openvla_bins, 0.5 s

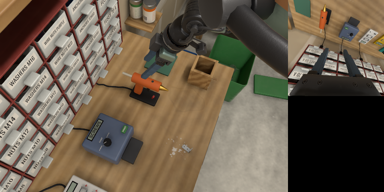R 8 -86 726, -43 33 84, -14 89 -42, 50. Camera 1025, 0 -48 -88

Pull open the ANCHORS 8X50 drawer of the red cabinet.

87 130 159 130 118 172 159
